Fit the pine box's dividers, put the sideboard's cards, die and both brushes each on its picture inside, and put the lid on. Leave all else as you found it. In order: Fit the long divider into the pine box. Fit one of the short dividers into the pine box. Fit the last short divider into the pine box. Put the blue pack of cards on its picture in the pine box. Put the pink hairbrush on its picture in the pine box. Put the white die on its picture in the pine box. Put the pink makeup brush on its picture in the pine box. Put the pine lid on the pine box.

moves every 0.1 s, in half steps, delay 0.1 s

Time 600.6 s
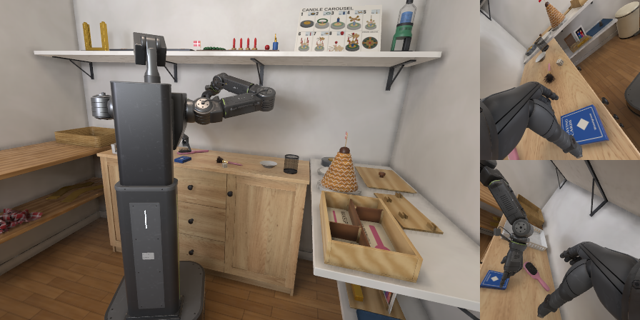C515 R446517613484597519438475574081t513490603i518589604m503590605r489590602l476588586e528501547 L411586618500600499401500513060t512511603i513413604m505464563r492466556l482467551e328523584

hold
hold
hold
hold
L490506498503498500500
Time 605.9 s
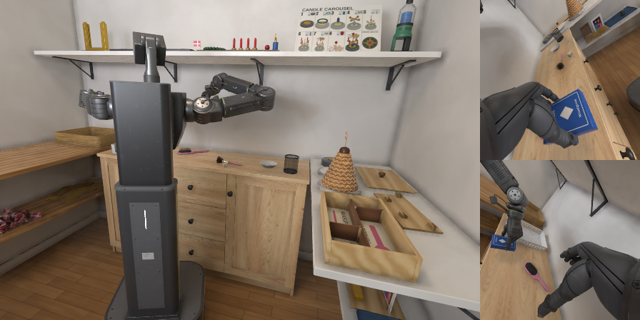C515 R446517613484597519438475574081t513490603i518589604m503590605r489590602l476588586e528502547 L377569618500600501401501486043t513498605i513422606m505463553r492464547l482465543e300512568

L349422494497464500500e431478406
L354426494499466499500e442486411
L367430495500468500500e453490420
L391444494499474501500e466494436
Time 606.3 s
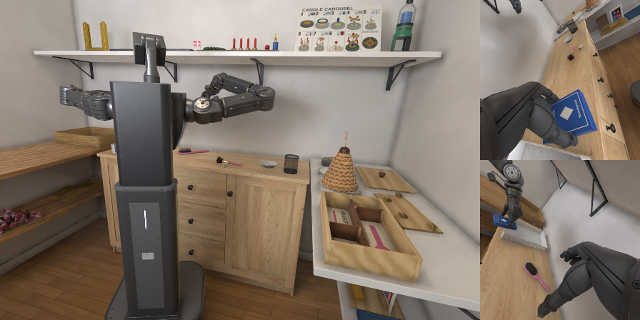C515 R446517613484597519438475574081t513490603i518589604m503590605r489590602l476588586e528501547 L354557618501600500406501467044t512498605i513422606m505463553r492464547l482465543e288508552

L418458496499480501500e478492454
L451474498499488501500
hold
hold
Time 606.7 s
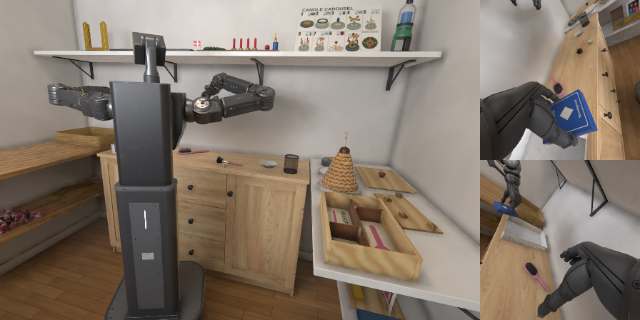C515 R446517613484597519438475574081t513490603i518589604m503590605r489590602l476588586e528501547 L340550618501600500410501456044t512498605i513422606m505463553r492464547l482465543e283507544

hold
Lt501486501
hold
L500498497
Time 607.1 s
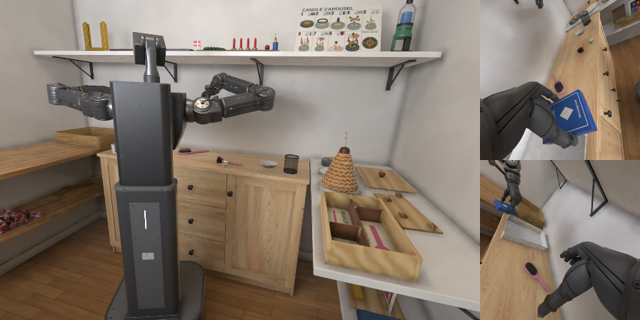C515 R446517613484597519438475574081t513490603i518589604m503590605r489590602l476588586e528501547 L338549618501600500411500455044t512498605i513422606m505463553r492464547l482465543e283507543

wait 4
R499498496499500501500
R492498494496502507500
R476496487487502518500
R458492480475506535500
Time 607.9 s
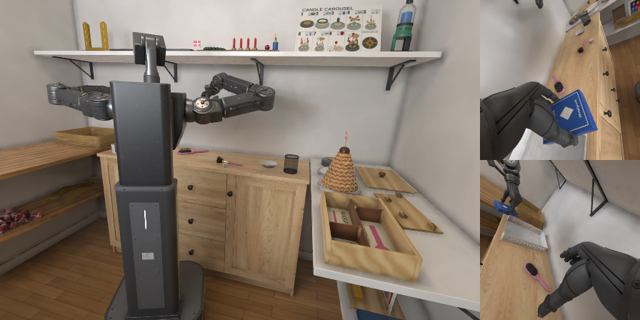C515 R446517613483597519438475574081t513490603i518589604m503590605r489590602l476588586e528501547 L338549618500600500411500455043t512498605i513422606m505463553r492464547l482465543e283507543

R438484468460508553500
R421474462444514571500
R409458455425518587500
R403442455405522600500
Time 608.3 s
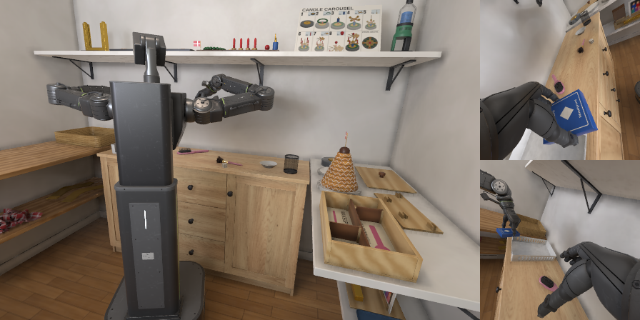C515 R435514608456590500449475583081t513490603i518589604m503590605r489590602l476588586e527501548 L338549618500600500411500455043t512498605i513422606m505463553r492464547l482465543e283507543

R403422458385526612500
R410404470363530620500
R425390492341532626500
R445386520320534630500
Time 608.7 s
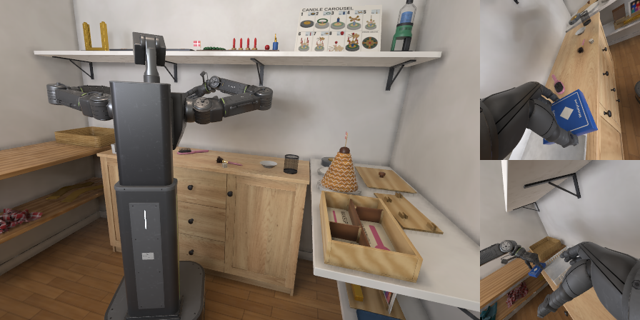C515 R418501601413539469469507595081t513490603i518589604m503590605r489590602l476588586e526501552 L338549618500600500411500455043t512498605i513422606m505463553r492464547l482465543e283507543

R468396553303534633500
R495418586287534634500
R515456613276532637500
R533504632272532638500e478520541
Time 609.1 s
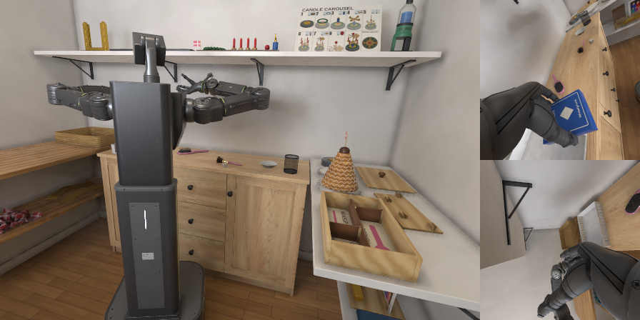C515 R413482609415447495455567559081t513490603i518589604m503590605r489590602l476588586e523501557 L338549618500600500411500455043t512498605i513422606m505463553r492464547l482465543e283507543

R543556636270536640500
R546606625273540640500
R545648601279548637500
R540680567289556630500e475526538
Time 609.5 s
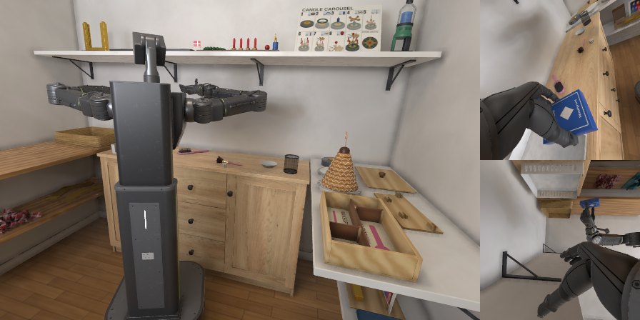C515 R420486631464443574415552498081t513490603i518589604m503590605r489590602l476588586e520505563 L338549618500600500411500455043t512498605i513422606m505463553r492464547l482465543e283507543

R534696529300564622500e477524534
R527700493316572609500 L503498497
R520690464332578594500
R516670442349580577500
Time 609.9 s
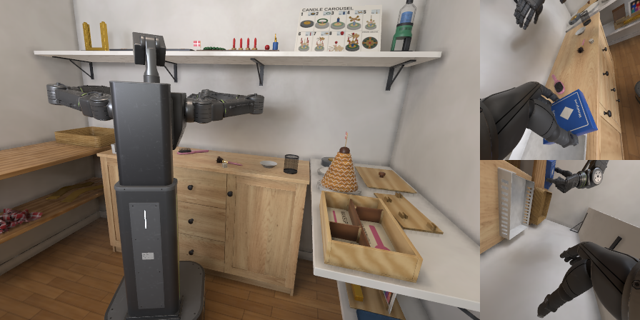C515 R427522639504546589404477517081t513490603i518589604m503590605r489590602l476588586e517509568 L338549618500600500411500455043t512498605i513422606m505463553r492464547l482465543e283507543

R512646427366578560500
R510620421385572548500
R508596422405564534500 L500498497
R507572432422554523500
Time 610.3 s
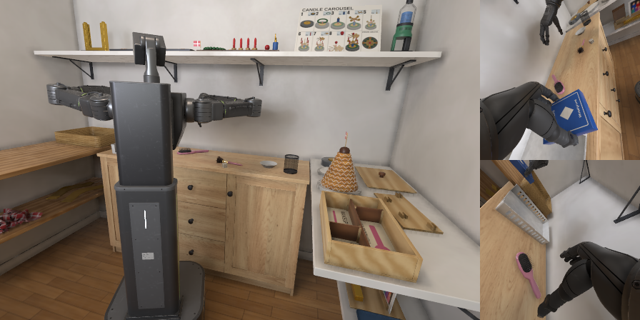C515 R429547627505594534432479570081t513490603i518589604m503590605r489590602l476588586e515514572 L339549618500600500411500455043t512498605i513422606m505463553r492464547l482465543e283507543

R506550446442542515500
R505532462460528508500
R503518477
hold
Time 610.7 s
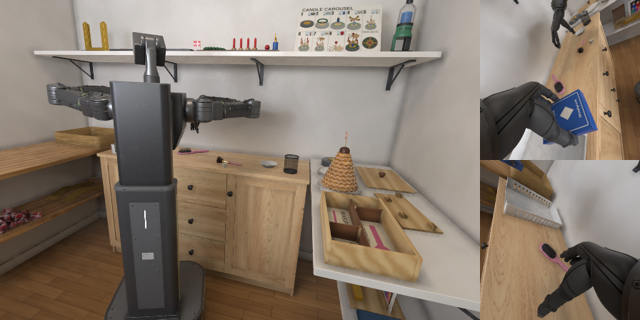C515 R430555619500600504449497586081t513490603i518589604m503590605r489590602l476588586e514516573 L338549618501600500411500455043t512498605i513422606m505463553r492464547l482465543e283507543

R500502494497502500500
hold
hold
hold
R500506514t500504501i500496501m500496500r500496500l500497502
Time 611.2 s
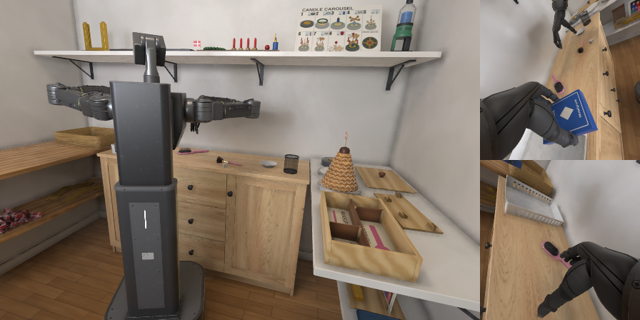C515 R430556617500600500452500588081t513490603i518589604m503590605r489590602l476588586e514516574 L338549618501600500411500455043t512498605i513422606m505463553r492464547l482465543e283507543

R498514530t500510501i500490501m500490500r500490500l500493504
R495530561t500511501i500487501m500488500r500488500l500491504
R490542588t500513500i500488500m500488500r500488500l501490504
R487556616t500511500i500490500m500489500r500489500l501491503
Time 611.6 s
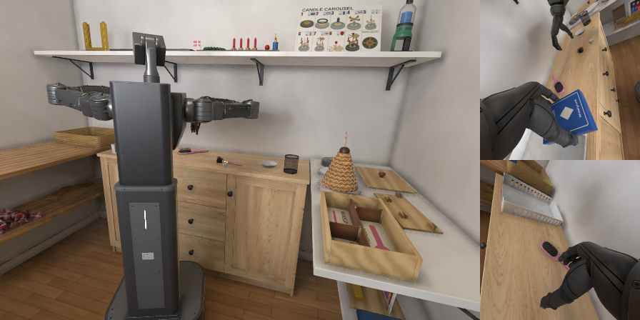C515 R429559623500600500452500588065t513500605i518577606m503579605r490579602l476580590e512517575 L338549618500600500411500455043t512498605i513422606m505463553r492464547l482465543e283507543

R485564631t500512500i500495500m500497500r500494500l500495501 Lt501487500
R484568641t500502500i500499500m500499500r500499500l500497500e427530554
R485570645t500505500i500498500m500498500r500498500l500498500e421528554
R485570645503502500500t501519497i500489499m500493499
